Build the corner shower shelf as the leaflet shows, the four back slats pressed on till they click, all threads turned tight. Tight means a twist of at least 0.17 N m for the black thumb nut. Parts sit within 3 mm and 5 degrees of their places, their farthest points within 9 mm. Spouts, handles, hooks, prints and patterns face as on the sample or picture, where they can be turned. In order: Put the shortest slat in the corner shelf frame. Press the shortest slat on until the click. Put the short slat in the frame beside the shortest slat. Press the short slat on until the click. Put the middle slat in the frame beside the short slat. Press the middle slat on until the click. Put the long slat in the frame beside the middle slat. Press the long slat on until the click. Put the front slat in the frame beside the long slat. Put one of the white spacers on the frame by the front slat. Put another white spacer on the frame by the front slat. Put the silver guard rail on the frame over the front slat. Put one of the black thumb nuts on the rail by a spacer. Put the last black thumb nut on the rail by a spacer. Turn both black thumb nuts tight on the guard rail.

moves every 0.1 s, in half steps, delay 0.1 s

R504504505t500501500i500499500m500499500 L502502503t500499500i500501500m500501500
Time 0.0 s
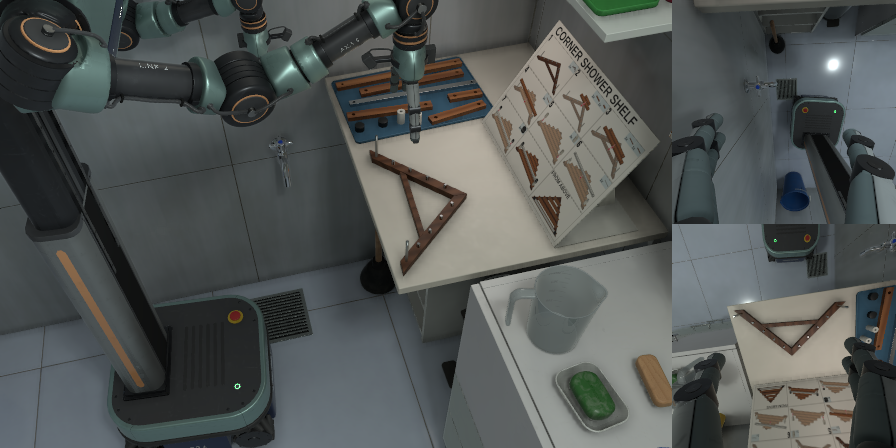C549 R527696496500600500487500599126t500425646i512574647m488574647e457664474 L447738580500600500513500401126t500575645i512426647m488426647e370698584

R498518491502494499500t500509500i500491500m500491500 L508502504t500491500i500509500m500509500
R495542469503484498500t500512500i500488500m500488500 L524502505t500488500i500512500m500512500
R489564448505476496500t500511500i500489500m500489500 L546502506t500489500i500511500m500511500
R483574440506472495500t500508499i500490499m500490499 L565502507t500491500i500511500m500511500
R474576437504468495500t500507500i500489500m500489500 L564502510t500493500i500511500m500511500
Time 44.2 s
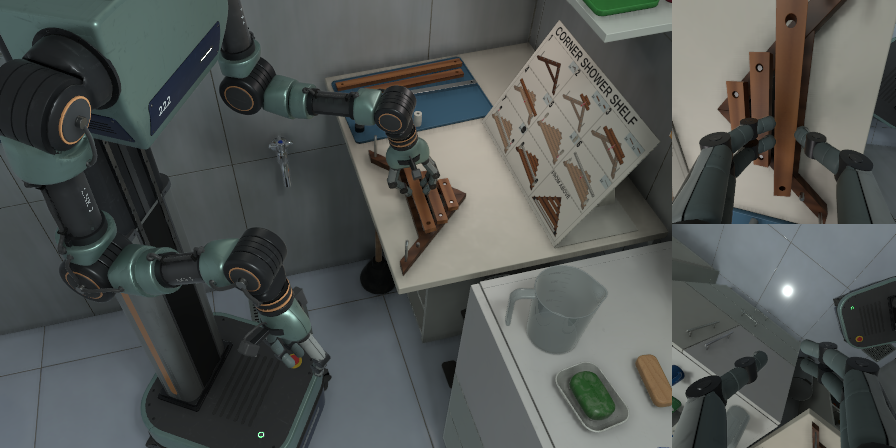C549 R479730382521597487425525561036t500473645i512526647m488526647e397703413 L535758503522597504404523485020t500520646i512483646m488484646e447703529

hold
hold
L500498500
hold
hold
L498498501
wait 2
L498500501502500499500
L498502501503500500500
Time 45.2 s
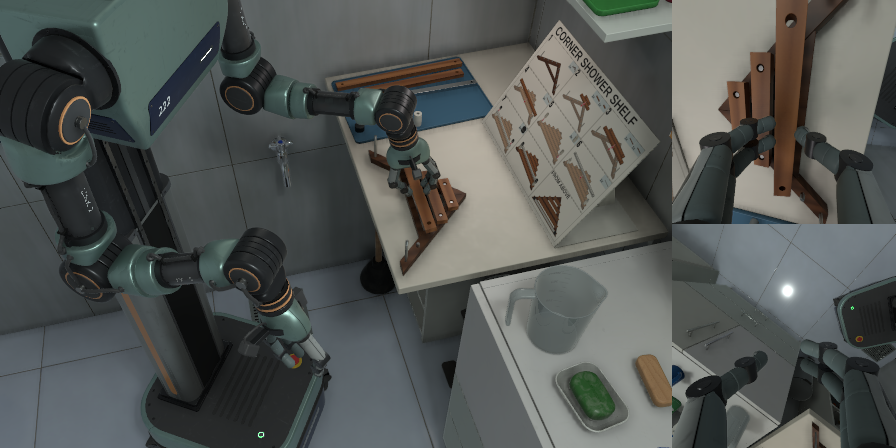C549 R479730382521597487425525561036t500473645i512526647m488526647e397703413 L535758504523597504404523485020t500520646i512483646m488484646e447703529

L498504501504500502500
L500504503506500501500
L500506503
L498506501
L498506501
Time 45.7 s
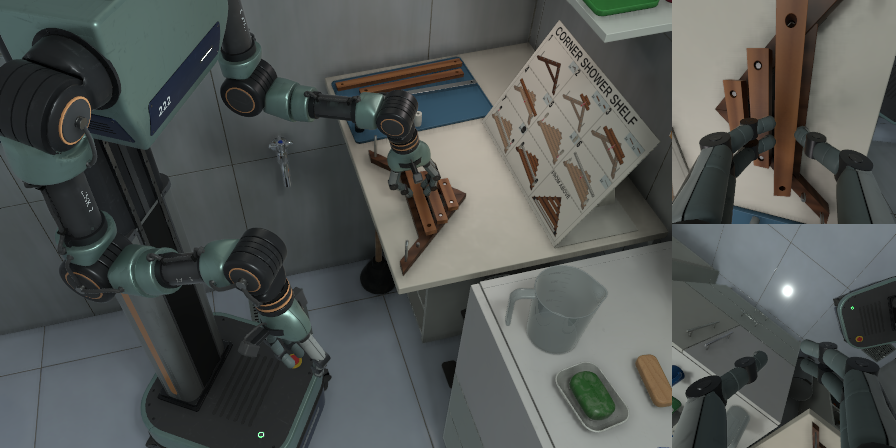C549 R479730382521597487425525561036t500473645i512526647m488526647e397703413 L535760504522597507404523486020t500520646i512483646m488484646e448703527

L498506501
L498504501
L498502501
Lt500492497m500506498
L497500500
Lm500506499
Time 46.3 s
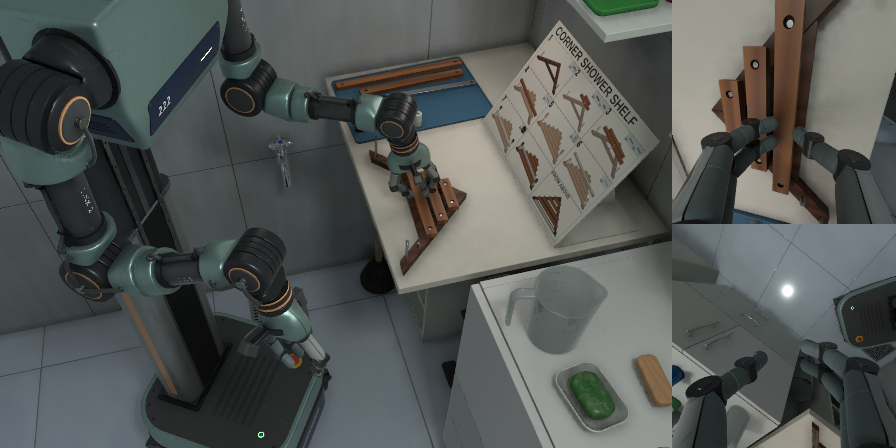C549 R479730382521597487425525561036t500473645i512526647m488526647e397703413 L535761504522597507404523486014t500517645i512485645m488486646e448703527

Lt500493498
Lt500495499i500503500m500504499
L498502501t500498499i500501500m500501499
Lt500501500i500499500m500499500
Lt500502500i500498500m500497500
L498498501t500504500i500496500m500496500
L500492500498500507500t500504500i500495500m500495500
L500484500495500514500
L497482500494500519500t500502500i500496501m500496500
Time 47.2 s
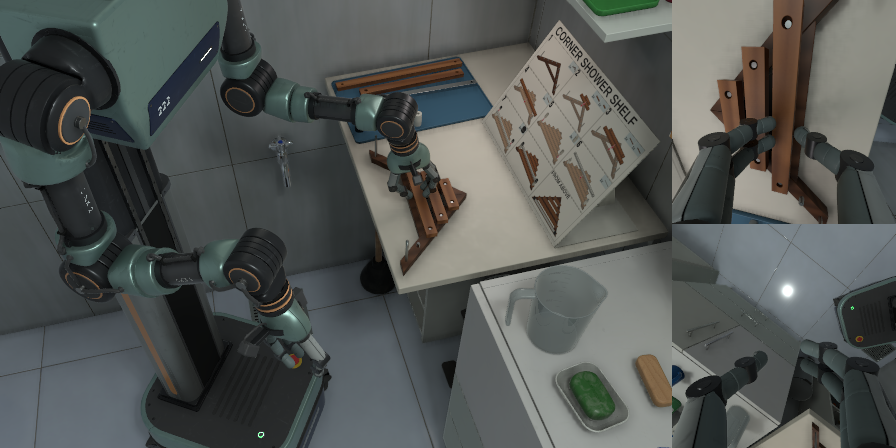C549 R479730382521597487425525561036t500473645i512526647m488526647e397703413 L535760504519598506403520485022t500521645i512482645m488482646e450703528

L490486497493500520500t500502500i500497501m500496500
L481492491493500520500i500497501
L477500489495500516500m500498501
L480504490497500510500
L487506492
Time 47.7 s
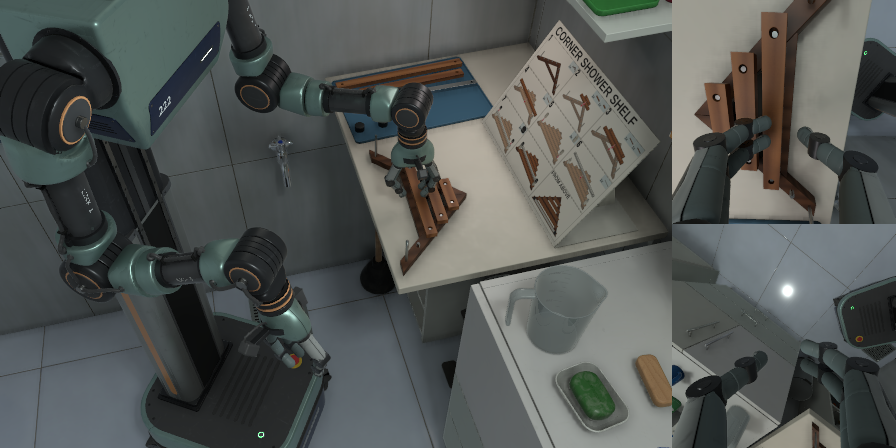C549 R479730382521597487425525561036t500473645i512526647m488526647e397703414 L532759502503600501401503485029t500523645i512478646m488477646e455702528

L493512498
L497516500
L497520502
L496526501500500503500i500498501m500498501
L494526502
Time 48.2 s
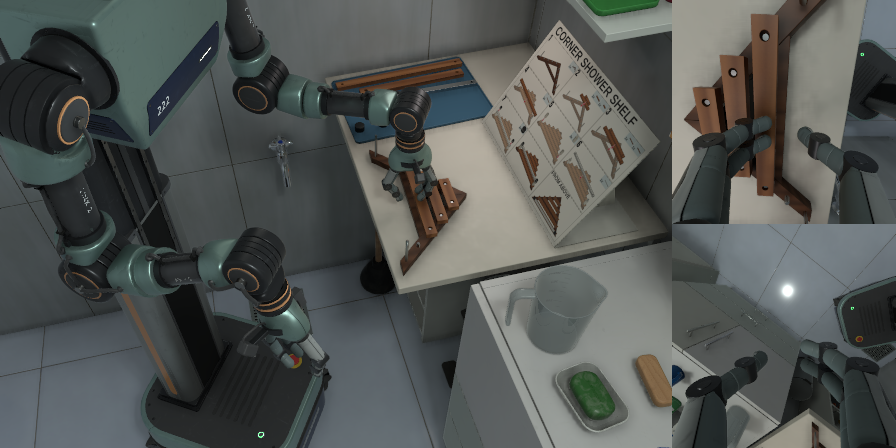C549 R479730382521597487425525561036t500473645i512526647m488526647e397703413 L531760501504600501401504485027t500524645i512479645m488479645e455702528

L493526500i500496502m500496502
Li500495503m500495503
hold
Li500493504m500494504
Lm500493504
L493522500i500494503m500494503
L493510500t500497500i500498502m500499502
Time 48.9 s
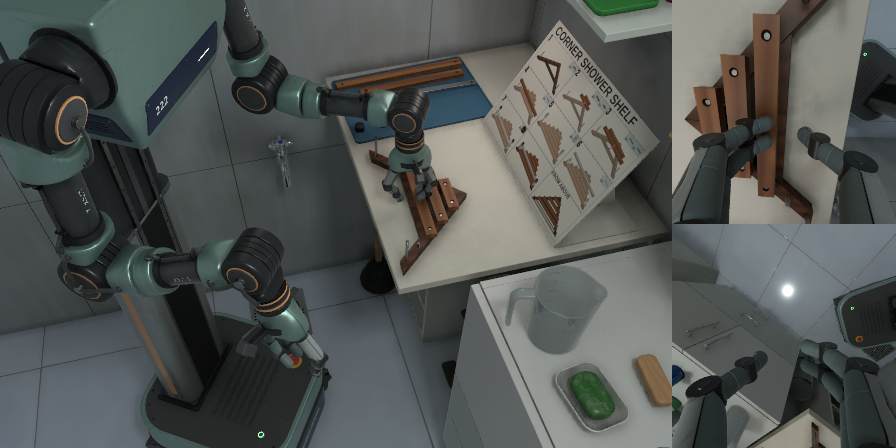C549 R478730382522597487425525561036t500473645i512526647m488526647e397703414 L531761501505600501401505485027t500524645i512480645m488480645e454702528

L494492502t500492498i500503500m500503500
L497474510499504506500t500488496i500507498m500507498
L501458522500508503500t500502501i500500501m500500501
L503462558500518500500t500506502i500497501m500497501
L503478592500530500500
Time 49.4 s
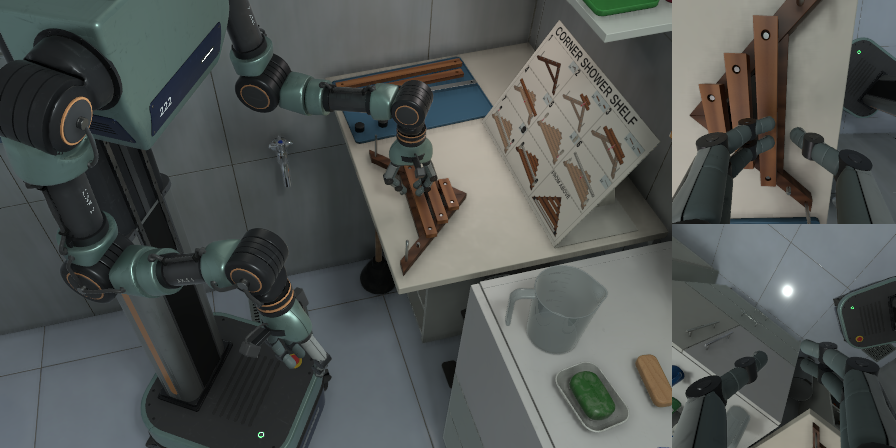C549 R479730382521597487425525561036t500473645i512526647m488526647e397703413 L531755504502600500401502489019t500517644i512482646m488482646e455702534

L507490611500538500500
L509498607497538500500
L510500602500538500500
L510498597500538500500
L507498594500540500500
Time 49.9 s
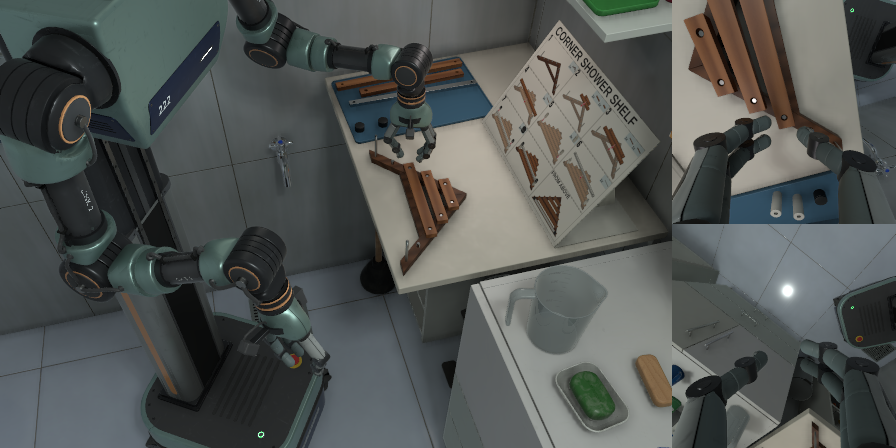C549 R479730382521597487425525561036t500473645i512526647m488526647e397703413 L534753532502600500403502523028t500523645i512478646m488478646e459691564

L506498592499540498500
L505498591499538498500
L505498591499538498500
L506498590500538500500
L508498591502540499500
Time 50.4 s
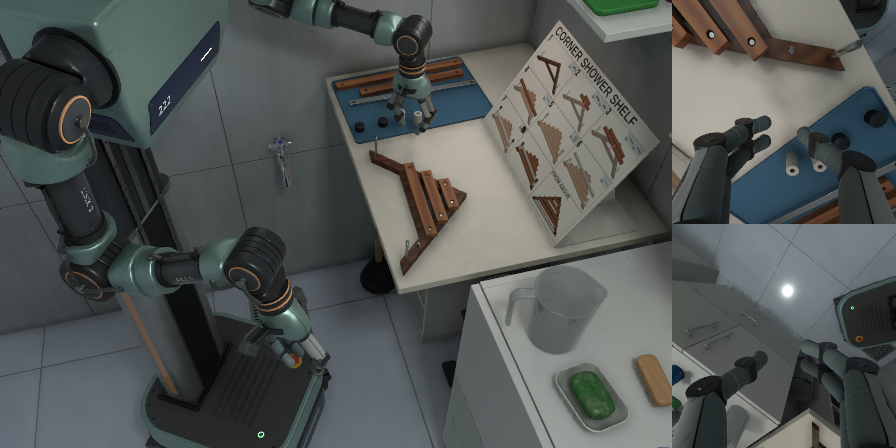C549 R479730382521597487425525561036t500473645i512526647m488526647e397703413 L536753557502600498417503556028t500523645i512478646m488478646e461676583

L508498591502540499500
L506498592500540500500
L506498595499540498500
L506498600499540498500
L508498601500538500500
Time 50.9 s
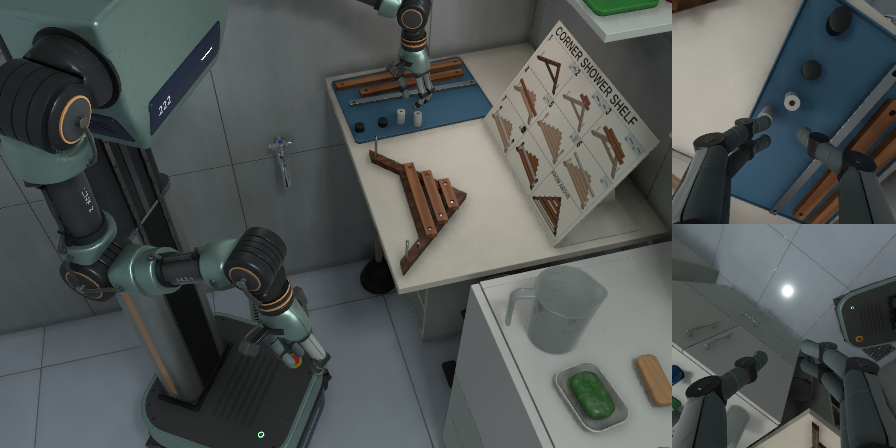C549 R479730382521597487425525561036t500473645i512526647m488526647e397703413 L538754582502600497442504582028t500523645i512478646m488478646e464664591

L510498602502538499500
L510502604502538499500
L508508598502536499500
L504524569500524500500
L499534533500512500500
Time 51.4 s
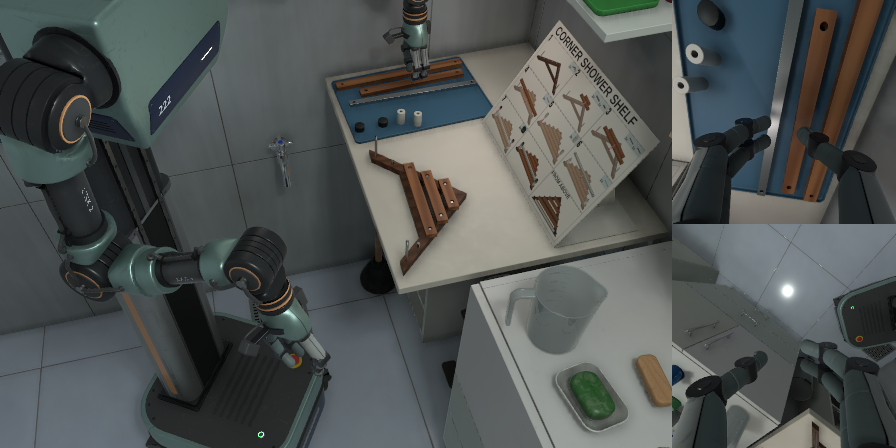C549 R479730382521597487425525561036t500473645i512526647m488526647e397703413 L541755609501600496471504596028t500523646i512478646m488478646e472666587

L498524507502506499500
L497508500
hold
hold
L497498500
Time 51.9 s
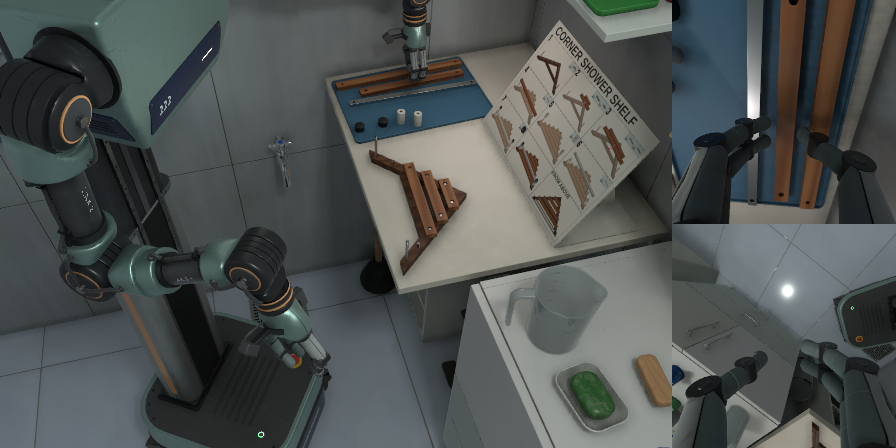C549 R479730382521597487425525561036t500473645i512526647m488526647e397703413 L541760611501600496475504597028t500523646i512478646m488478646e474668585

hold
L499500498
L496510498
L496522498
L497524500
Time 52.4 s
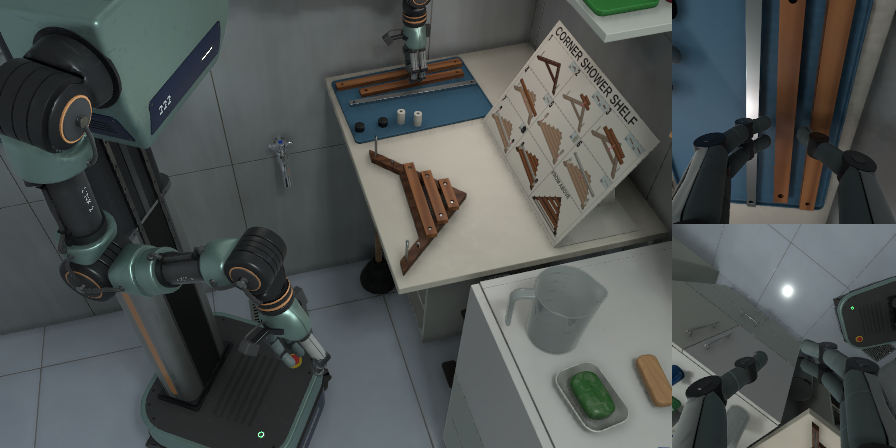C549 R479730382521597487425525561036t500473645i512526647m488526647e397703413 L541762611501600496475504597028t500523646i512478646m488478646e475669583

L499516498
L499508498
hold
hold
hold
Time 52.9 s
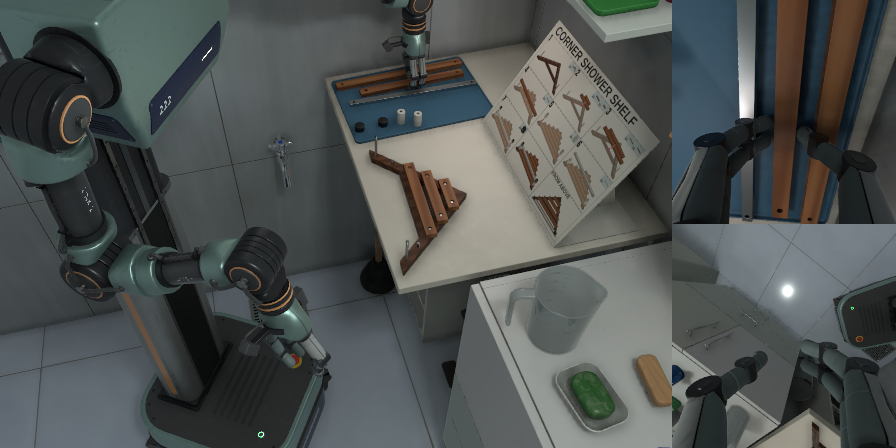C549 R479730382521597487425525561036t500473645i512526647m488526647e397703413 L541765611501600496475504597028t500523646i512478646m488478646e477671580

hold
hold
L496496498
hold
hold
hold
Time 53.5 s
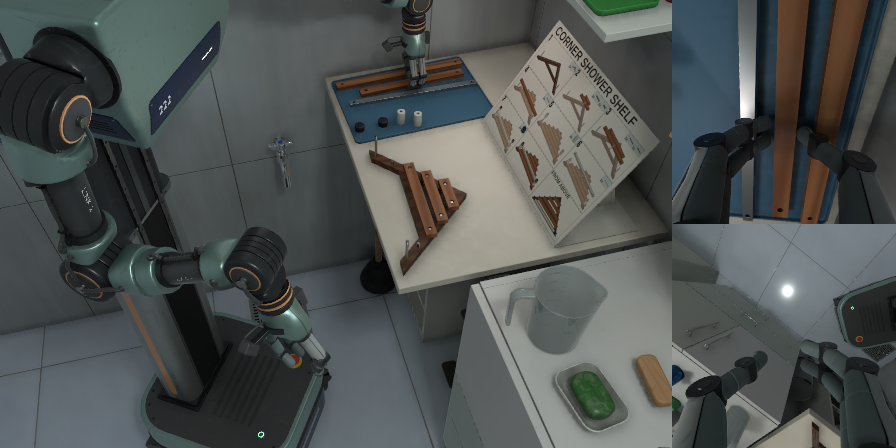C549 R479730382521597487425525561036t500473645i512526647m488526647e397703413 L541765611501600496475504597028t500523646i512478646m488478646e477671581

Lt500495500i500504500m500504500
L499500498
L499498498t500495500i500504500m500504500
L498496497t500499500i500505500m500501500
L496494498t500497499i500502500m500502500
L497490500t500493497i500504498m500504498
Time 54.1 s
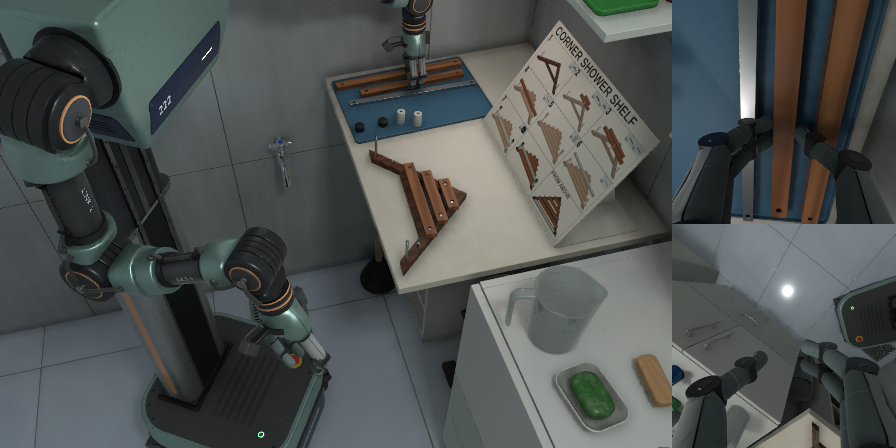C549 R479730382521597487425525561036t500473645i512526647m488526647e397703413 L541765611501600496475504597022t500520646i512481647m488481647e477671581

L497472500500498500500t500490496i500505498m500507498
L499454496500494500500
L503442470499484498500i500507498
L507444438497474500500
L508464410494466499500
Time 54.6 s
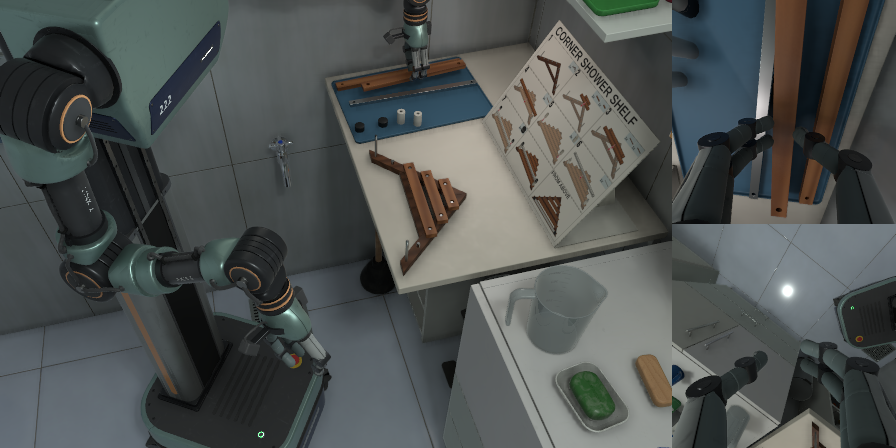C549 R479730382521597487425525561036t500473645i512526647m488526647e397703413 L542755605502600496464505593020t500518645i512481646m488481646e470665589

L511484400494464499500
L512496399495464496500
L514498401495462496500
L509498404495462496500
L507496405495464496500
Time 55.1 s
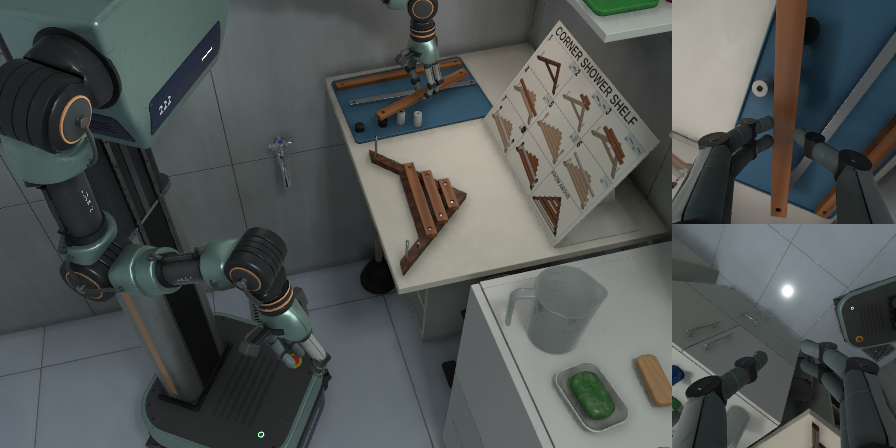C549 R479730382521597487425525561036t500473645i512526647m488526647e397703413 L546753579506600493436509576020t500518645i512481646m488481646e467669587

L501496407495464496500
L498496407495462496500
L494498408498462497500
L492498409498462497500
L486498411496464495500
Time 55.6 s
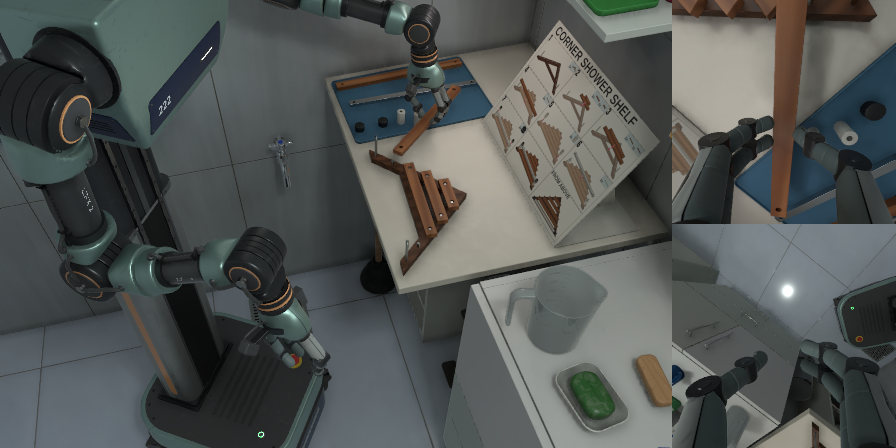C549 R479730382521597487425525561036t500473645i512526647m488526647e397703413 L546753555512599493415514551020t500518645i512481646m488481646e464679579

L481498410496464495500
L475498409496464495500
L471496407498462494500
L466496406499462496500
L462498408499464496500
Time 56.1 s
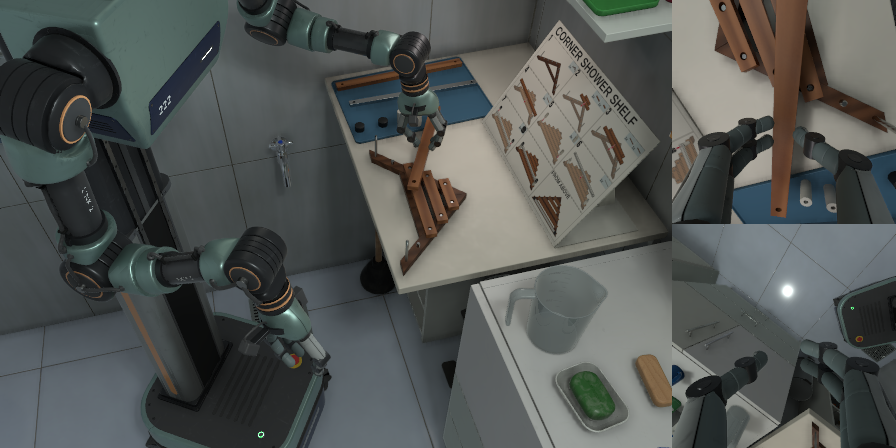C549 R479730382521597487425525561036t500473645i512526647m488526647e397703414 L540753531518598496404519520020t500518645i512481646m488481646e456692564

L459498404499464496500
L457498405499464496500
L458498402499466496500
L460502408502470496500
L469512431500480497500
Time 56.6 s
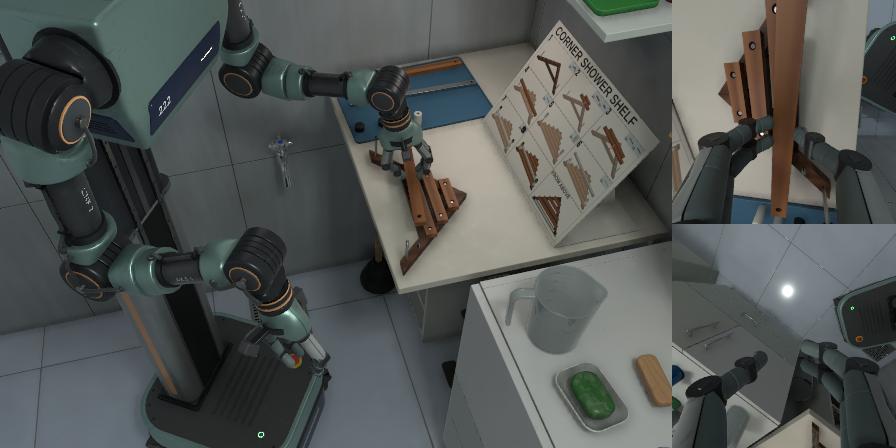C549 R479730382521597487425525561036t500473645i512526647m488526647e397703414 L530754506522597502403522489020t500518645i512481646m488481646e442703533

L480520460
L491520484500498500500
L496516498
L500508503
L498504501
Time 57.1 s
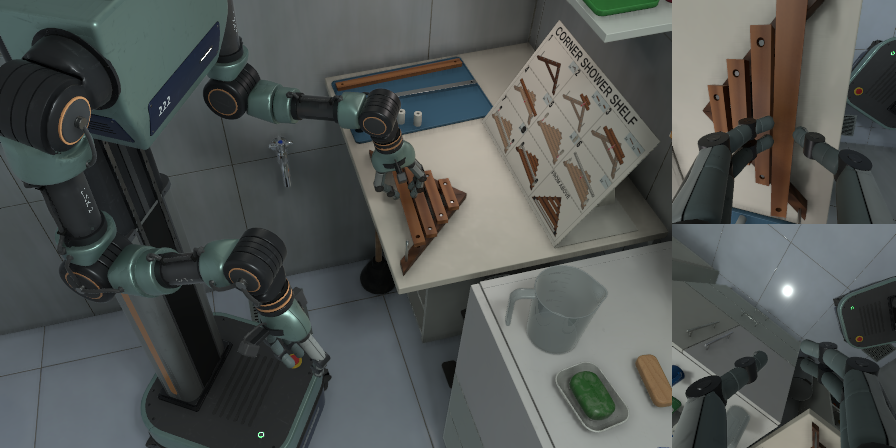C549 R479730382521597487425525561036t500473645i512526647m488526647e397703413 L527758501523597503404523485020t500518645i512481646m488481646e439703525

hold
hold
hold
hold
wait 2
L498498501
